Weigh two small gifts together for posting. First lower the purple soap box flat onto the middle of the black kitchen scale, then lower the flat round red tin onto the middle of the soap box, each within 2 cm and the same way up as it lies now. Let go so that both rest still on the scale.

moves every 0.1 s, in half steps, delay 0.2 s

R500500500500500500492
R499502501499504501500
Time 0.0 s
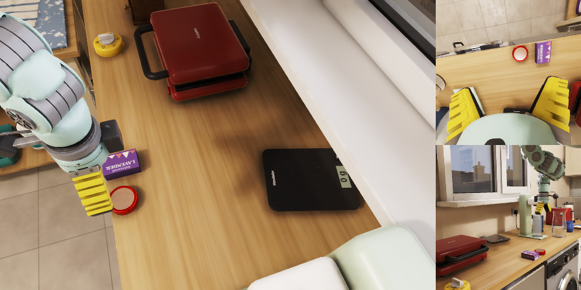C557 R455607305500600500468500595087e418550320

R496504504499512501500
R493506507499522504500
R490508510499532507500
R491508513499536510500
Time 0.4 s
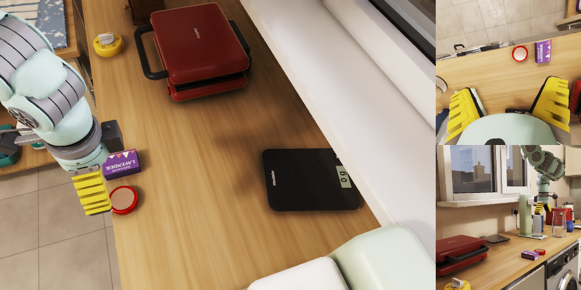C557 R455608306499600499475500597084e418551320

R491510513499538510500
R491510513500538508500
R491512513500540508500
R491512513502540510500e506500500
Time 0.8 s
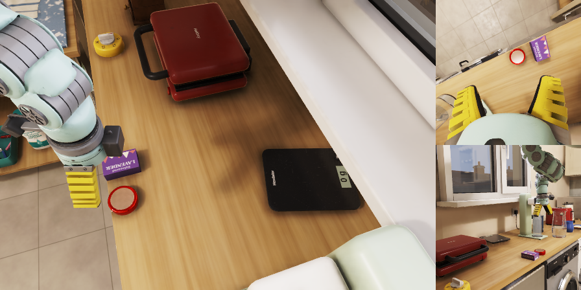C557 R453610308492600500501500600080e419553322

R491510513502538510500e506498497
R488510513502538510500e504500498
R489510515503540508500e503502500
R492512514504540507500e506502497
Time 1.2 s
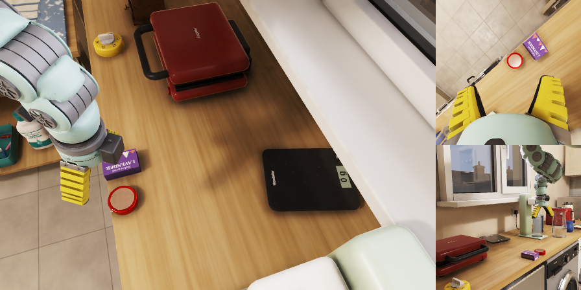C557 R450612311486599504529500596080e420553322

R491512513504538507500
R488512513506538508500
R489510515506540508500e500504497
R491510513504540507500e498500496
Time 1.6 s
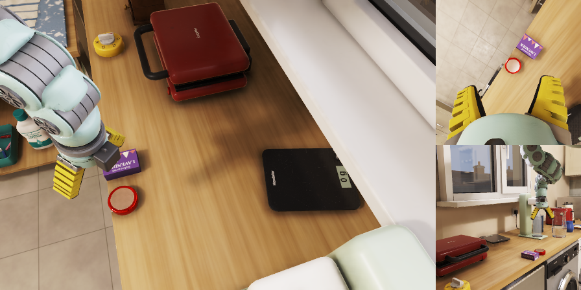C557 R448614314483598512554500584080e420554322

R491512513504538507500
R489512515507538507500
R489512515509538505500
R489512515509540505500
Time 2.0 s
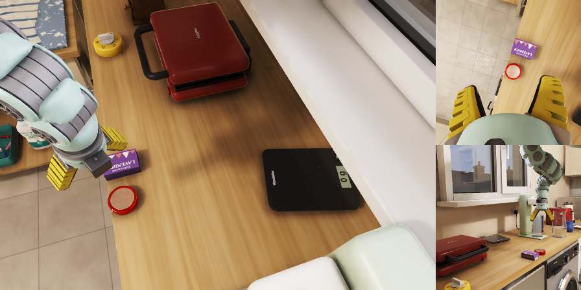C557 R446617317482596520575500566080e420555322

R491512513507540504500e487502496
R491512513507538504500e487500496
R489512512507538504500
R491514513509540503500
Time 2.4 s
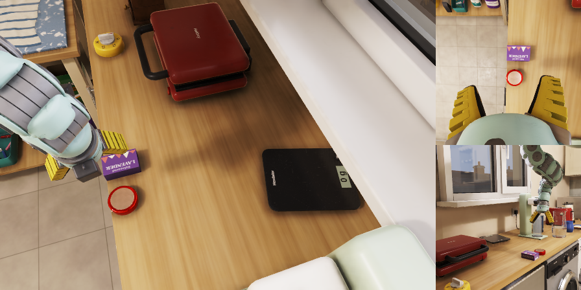C557 R444619319486594530590500543080e418556321

R491514513509540503500
R489512515510538501500
R489512515510538501500
R488514513508538500500
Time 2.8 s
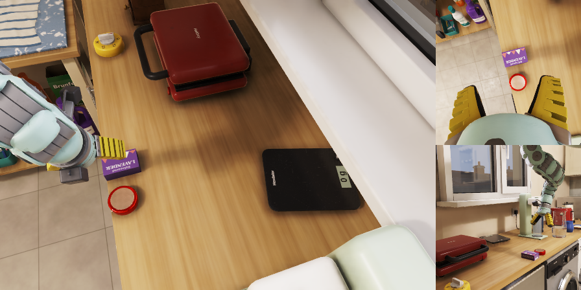C557 R442622322494592539599500517080e414559322

R491514513508538500500
R488512513508540500500
R491512513510540498500
R491514513510540498500
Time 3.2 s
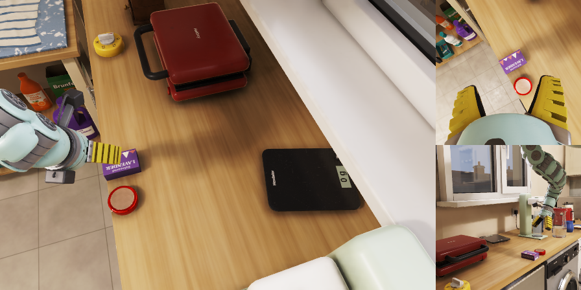C557 R440624325505589545599500489080e408561325

R492514512508538497500
R489512512508538497500
R488514513508538497500
R488514513507540496500
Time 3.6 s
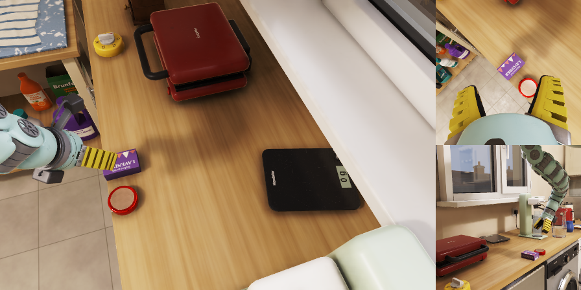C557 R438627328519586547593500463080e402564328

R489514515507540496500
R489514515507540496500
R492514512505538494500
R488514513507538493500
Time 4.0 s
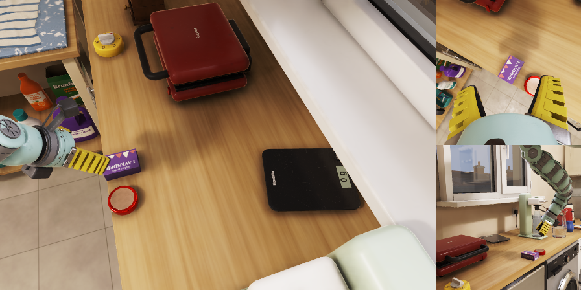C557 R436630330535583544579500438080e396566334

R488514513507538493500
R488514513505540494500
R491512513504540493500
R491514513503538491500
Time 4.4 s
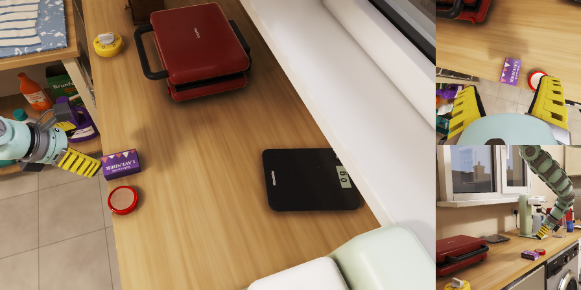C557 R434633333549579537559500419080e390568342

R491514513503534491500
R492510512503528494500
R495506506501522496500
R499504501500514497500
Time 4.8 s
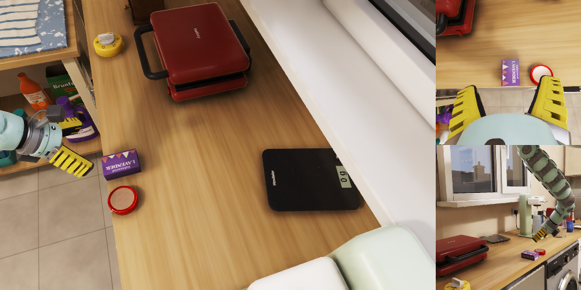C557 R432635336561575525538500407080e386570351

R499502501
hold
hold
R503502503
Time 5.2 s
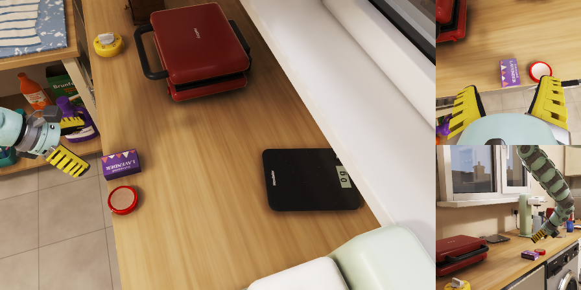C557 R432636336563574521532500405080e385570353

R519508506
R536520512
R550540514500502500500
R553560517
R543570516
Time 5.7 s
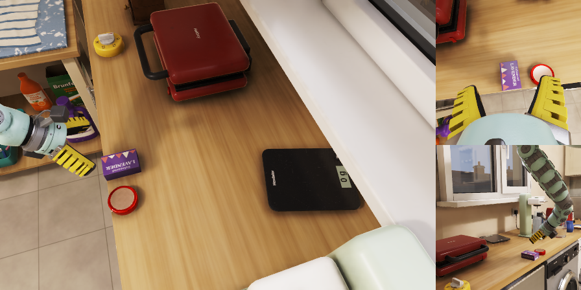C557 R437638337564574521532500405080e390574353

R526570510500500500488
R511558505
R504542504500500503468
R500524503500500503500
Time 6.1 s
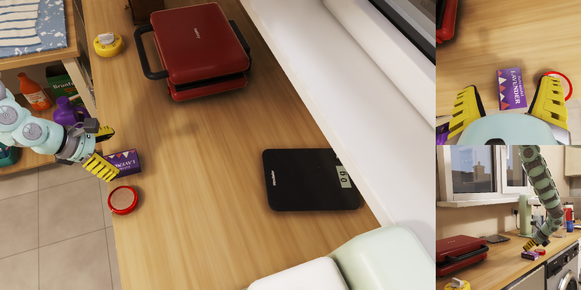C557 R444652340564574521531500405080e402581350

hold
R499502499
hold
hold
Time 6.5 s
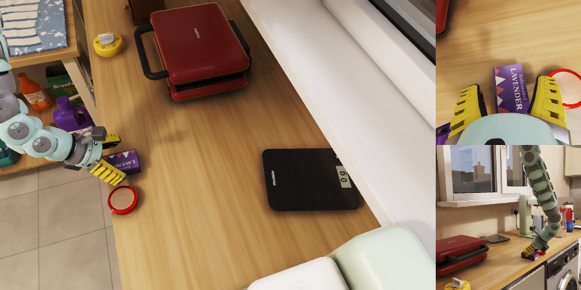C557 R445657340564574521531500405067e405582348

hold
hold
hold
R501484499500500500495
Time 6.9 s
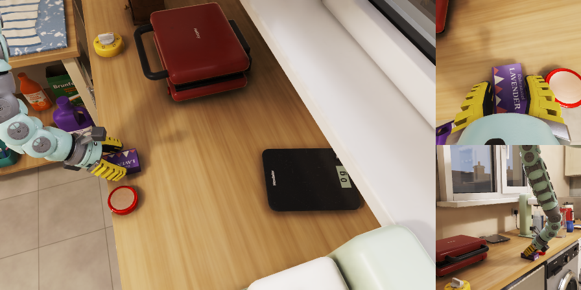C557 R445657340564574521531500405052e405582348

R504464498
R521446498
R540438499500504497500
R561436497500506497500
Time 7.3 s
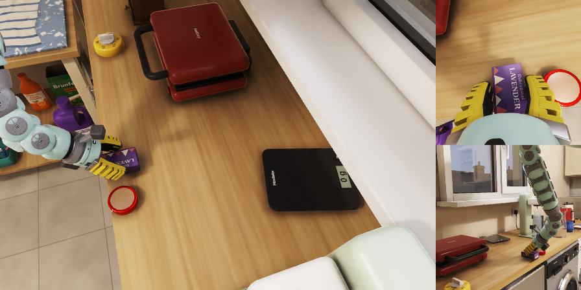C557 R445652340563575521531500405051e400580352

R582448497501510499500
R604460494500512497500
R613472493499512499500
R613480493500510500500
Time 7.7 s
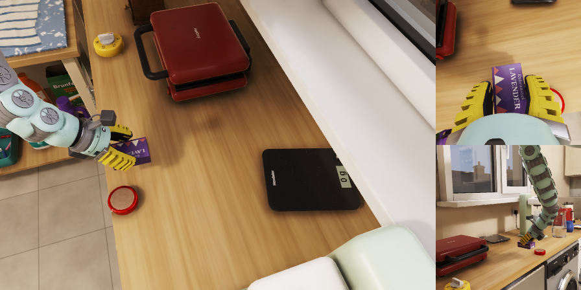C557 R458641339564574518526501404051e403578353

R613486493500510500500
R613490493500510500500
R613494496500508500500
R612494495500508500500
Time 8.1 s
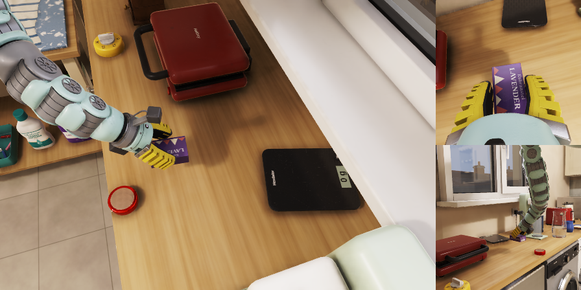C557 R481637338566574513519500402051e419579351

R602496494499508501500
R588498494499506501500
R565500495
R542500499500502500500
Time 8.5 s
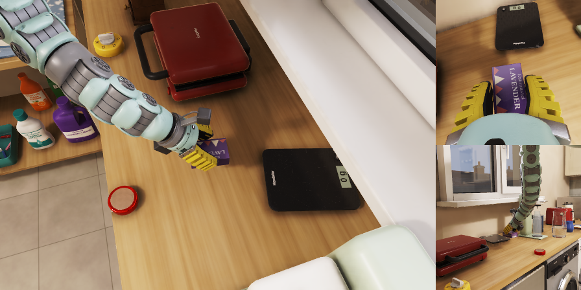C557 R503636337566574510514500401051e439577348

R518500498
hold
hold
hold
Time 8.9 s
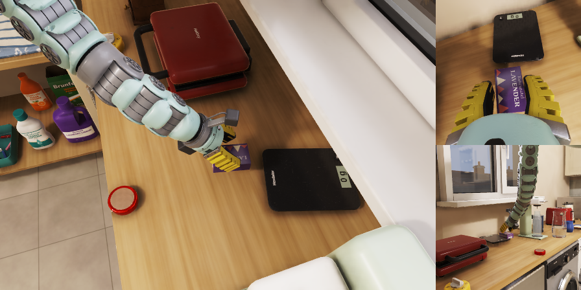C557 R511636336566574509513500401048e445575346

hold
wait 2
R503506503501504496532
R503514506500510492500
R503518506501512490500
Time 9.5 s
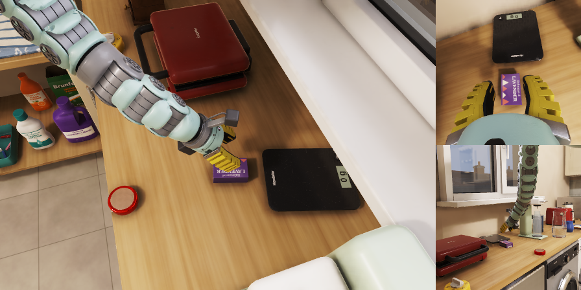C557 R511636336567574509513500401047e445576346

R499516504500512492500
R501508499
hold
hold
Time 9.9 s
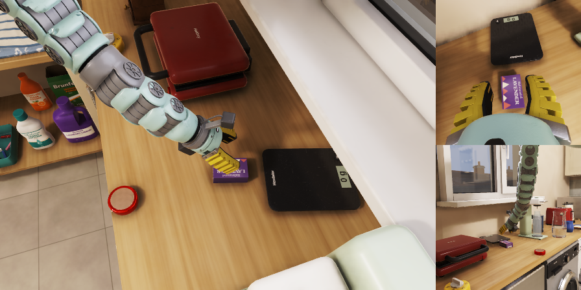C557 R512639337572569503505500400062e445577348

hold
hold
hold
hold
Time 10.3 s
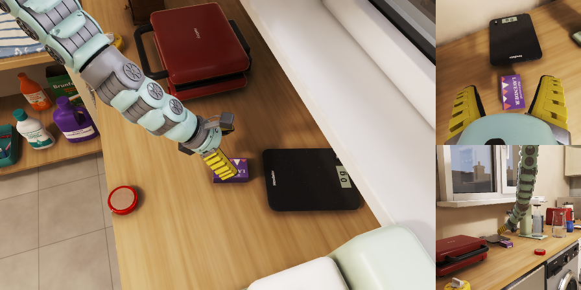C557 R511640337572569503504500400080e445577348

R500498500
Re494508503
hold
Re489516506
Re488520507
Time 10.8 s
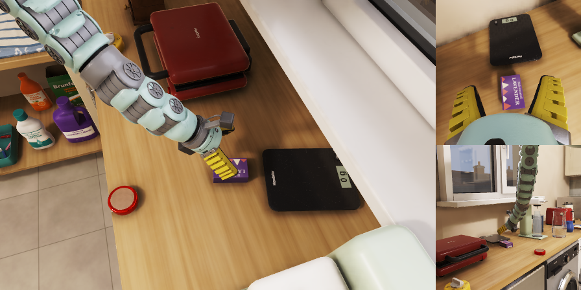C557 R512639337572569503504500400080e445578349

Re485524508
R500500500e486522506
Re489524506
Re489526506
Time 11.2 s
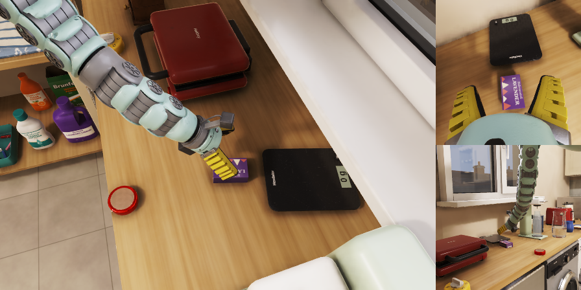C557 R511640337572570503505500400080e442582350

R501500501e488528507
Re488532507
Re489532506
Re492532506
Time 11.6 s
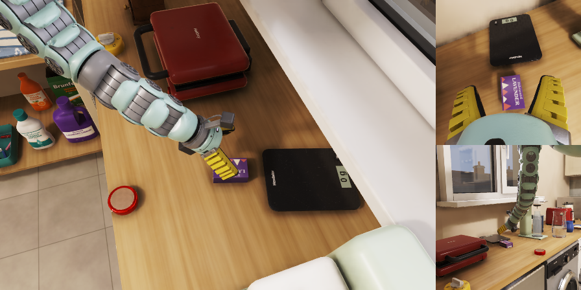C557 R511640337572570503504500400080e440587352

Re493532504
Re495534506
Re495534506
R501500501e497534506
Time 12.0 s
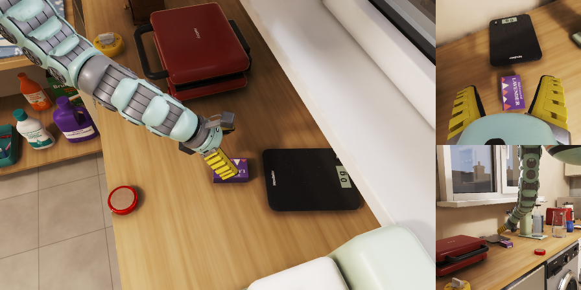C557 R511639337572570503504500400080e438594353

Re499534504
Re502534504
Re502534504
Re503534503
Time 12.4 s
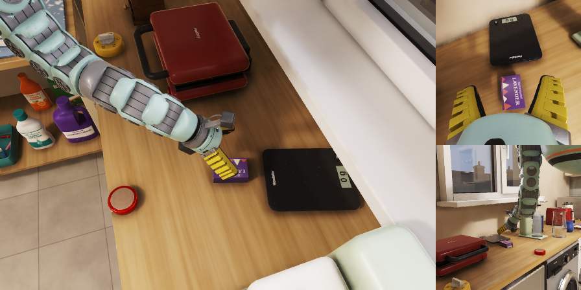C557 R511639337572570503504500400080e437601354

Re504534501
Re506532503
Re507530501
Re507530501
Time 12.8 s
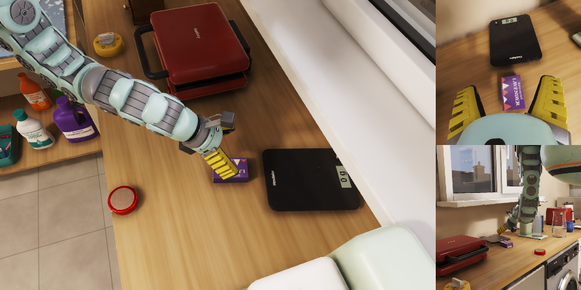C557 R511639337572570503504500400080e438608355

Re508530500
R501500501e510530498
Re510530498
Re511530497
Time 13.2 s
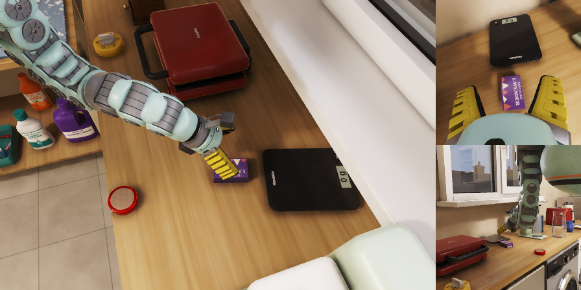C557 R511639337572570503504500400080e440614355

Re514528497
Re514528497
Re515528495
Re517528494
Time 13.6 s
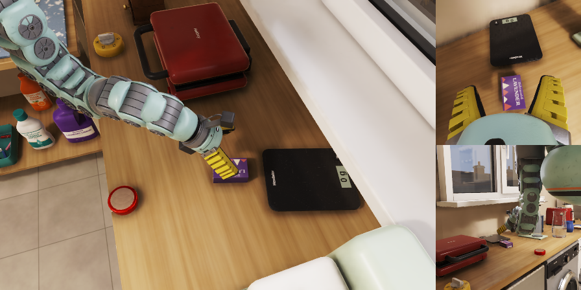C557 R511640337572570503504500400080e442620354

Re517526494
Re517524494
Re515520495
Re514518494
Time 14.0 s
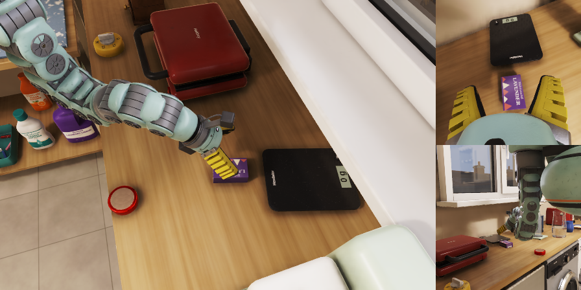C557 R511639337572570503504500400080e445625353

Re513514495
R501502501e510514495
Re508510497
Re508510497
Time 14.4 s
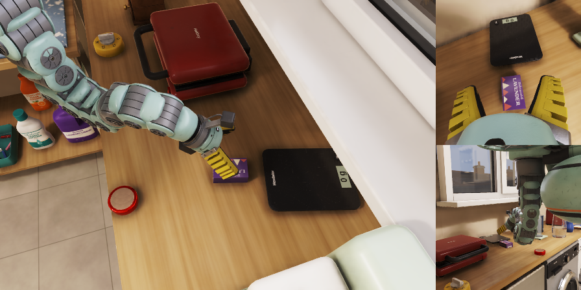C557 R511640337572570503504500400080e447628353

hold
R500502500e506508497
Re504506498
hold
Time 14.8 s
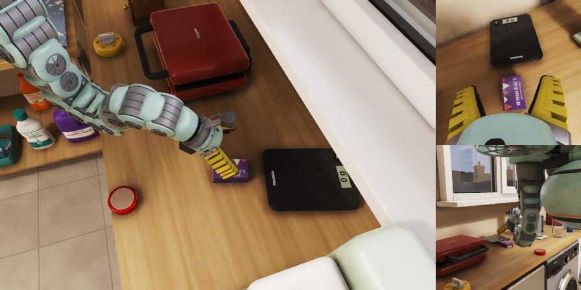C557 R511640337572570503504500400080e449630352

hold
hold
hold
hold
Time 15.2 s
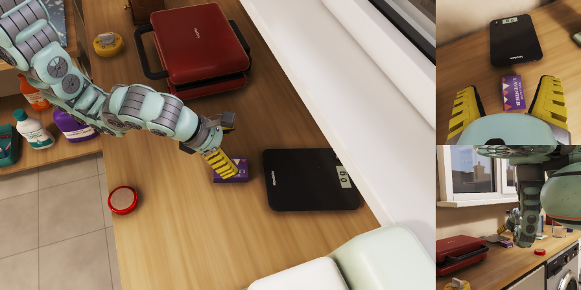C557 R511640337572570503504500400080e449630352

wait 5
R504514498
R510532498
R510552498
R507564498
R504568498
